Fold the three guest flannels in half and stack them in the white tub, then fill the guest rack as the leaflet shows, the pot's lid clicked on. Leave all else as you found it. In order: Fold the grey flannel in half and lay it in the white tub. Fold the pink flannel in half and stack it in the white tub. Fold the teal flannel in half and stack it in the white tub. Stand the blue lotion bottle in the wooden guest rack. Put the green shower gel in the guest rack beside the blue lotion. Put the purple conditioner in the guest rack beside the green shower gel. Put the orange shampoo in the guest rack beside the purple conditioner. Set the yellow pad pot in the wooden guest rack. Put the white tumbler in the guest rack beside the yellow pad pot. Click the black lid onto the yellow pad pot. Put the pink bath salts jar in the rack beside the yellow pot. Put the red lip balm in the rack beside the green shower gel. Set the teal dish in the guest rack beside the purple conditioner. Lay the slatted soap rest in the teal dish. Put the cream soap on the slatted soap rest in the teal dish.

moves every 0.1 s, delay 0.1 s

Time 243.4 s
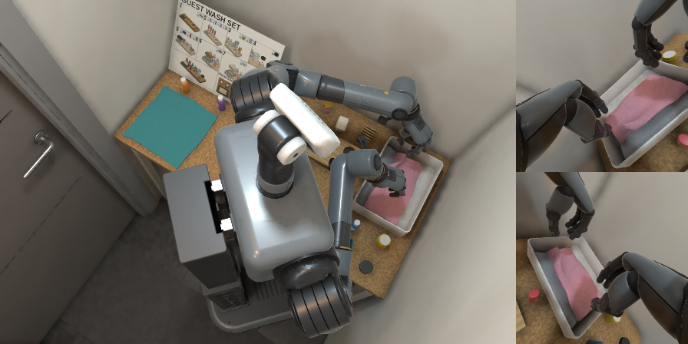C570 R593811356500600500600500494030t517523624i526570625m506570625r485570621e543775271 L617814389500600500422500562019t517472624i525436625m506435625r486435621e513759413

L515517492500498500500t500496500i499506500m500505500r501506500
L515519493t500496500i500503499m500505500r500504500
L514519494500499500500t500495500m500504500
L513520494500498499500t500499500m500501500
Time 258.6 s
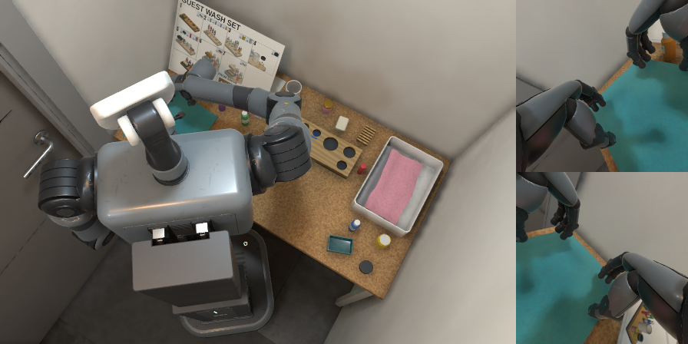C570 R425838444500600500406500535054t517511624i527582625m506582625r484582621e512754386 L403838411500600499574500433055t517489624i527418625m506418624r484417621e390777311

R500522499 L500521499
R500517500 L500516500
R500511500 L500511500
L500505500
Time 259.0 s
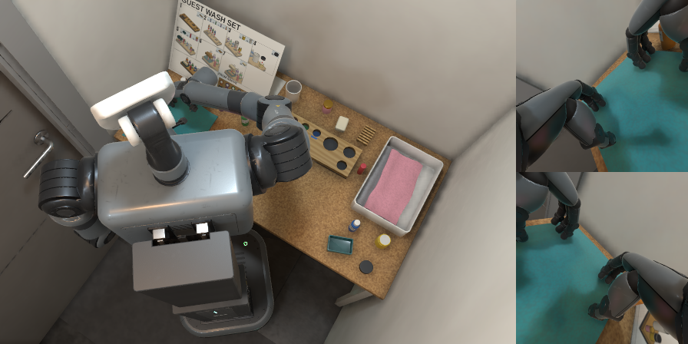C570 R425847444500600500406500535054t517511624i527582625m506582625r484582621e505756384 L403847411500600499574500433055t517489624i527418625m506418624r484417621e391777312

R500501500
hold
hold
hold
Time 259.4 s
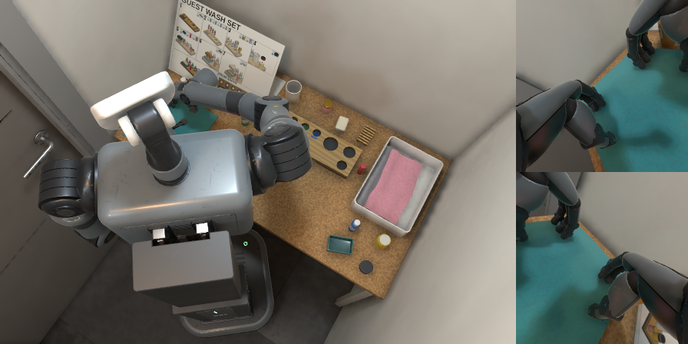C570 R425848444500600500406500535054t517511624i527582625m506582625r484582621e504756384 L404848411500600500574500433055t517489624i527418625m506418624r484417621e391777313

R500501500 L499501500
R500502500 L500502500
R500502499 L500503500
R500502500
R500502500 L500502500
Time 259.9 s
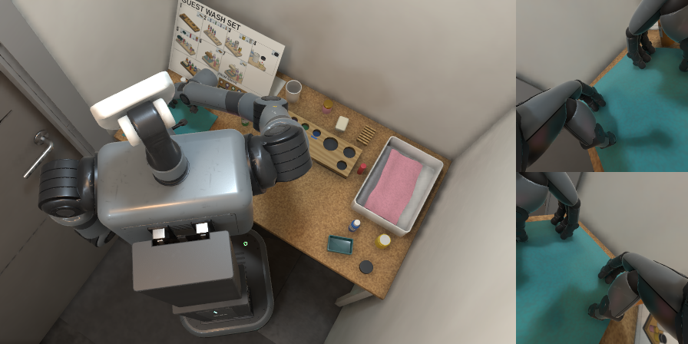C570 R425849444500600500406500535054t517511624i527582625m506582625r484582621e504756384 L403849411500600500574500433055t517489624i527418625m506418624r484417621e391777313

R500502500 L500502500
R500503500m500501500 L500502500
L500503500
Rt499500500i500501500m500501500 L500503500
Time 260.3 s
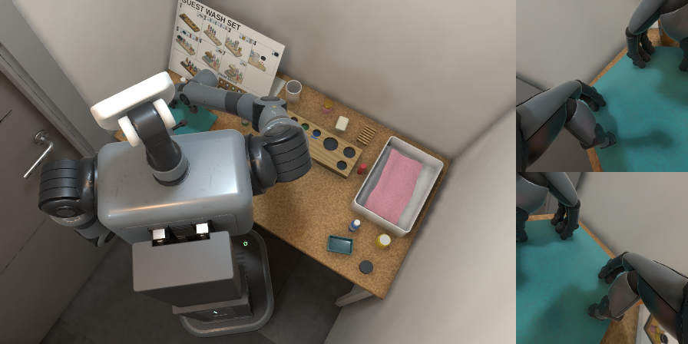C570 R425849444500600500406500535054t517511624i527582625m506582624r484582621e503756384 L403849411500600500574500433055t517489624i527418625m506417624r484417621e391777313

hold
Rm500501500 L500502500500500500500
Lm500500501
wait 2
Rt500506500i499495500m500495500r501494500 Lt500493500i499506500m500505500r501506500
Rt500511500i499489500m500489500r501489500 Lt500488500i499511500m500511500r501511500
